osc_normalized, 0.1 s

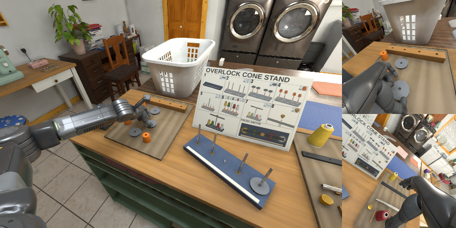R 469 -314 1115, 0 0 -100, 100 0 0, 96, tips 15 -12 123, 21 106 124, 4 106 125, -13 107 122, -28 104 102. L 578 390 837, 30 -36 -88, -77 -64 0, 38, tips 15 -10 114, 15 -83 115, 6 -43 74, -10 -40 66, -22 -39 60. Base. Head 25 35. Camera 117 38 1338, 69 35 -63, 43 -90 -4

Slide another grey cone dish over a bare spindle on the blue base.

[0.000, 0.000, 0.000, 0.000, 0.000, 0.000, -1.00, 0.000, 0.000, 0.000, 0.000, 0.000, 0.000, 0.000, 0.000, 0.000, 0.000, 0.000, 0.000, 0.000, 0.000, 0.000, -0.001, -0.003, -0.042, 0.000, 0.000, 0.000, 0.20, 0.000, 0.000, 0.000, 0.000, 0.000, 0.000, 0.000, 0.000, 0.000, 0.000, 0.000, 0.000, 0.000, 0.000, 0.000, 0.000, 0.000, 0.000, 0.000, 0.000]
